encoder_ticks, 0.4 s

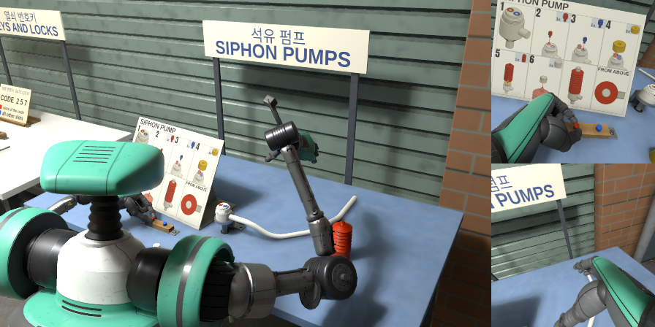R joints 76 43 -13 117 43 -105 88, 591 -251 259, 50 50 -71, 70 -71 -1, 96, tips 15 -12 123, 21 106 124, 4 106 125, -13 107 122, -28 104 102. L joints 26 60 -6 127 -109 54 -126, 524 165 26, 3 -70 -72, -100 -4 0, 2, tips 16 -35 123, 16 -59 125, 6 -45 66, -10 -42 59, -22 -41 53. Torso joints 119. Base. Camera -512 -525 786, 85 30 -44, 32 -95 -4
2914,2540,1903,3383,2539,850,3051,96,15,-12,123,21,106,124,4,106,125,-13,107,122,-28,104,102,2341,2733,1976,3491,807,2666,615,2,16,-35,123,16,-59,125,6,-45,66,-10,-42,59,-22,-41,53,119,0,0,2048

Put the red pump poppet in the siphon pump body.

2914,2540,1903,3383,2539,850,3051,96,15,-12,123,21,106,124,4,106,125,-13,107,122,-28,104,102,2409,2735,1960,3495,826,2709,640,0,15,-36,123,16,-56,125,6,-44,66,-10,-41,58,-22,-40,53,119,0,0,2048
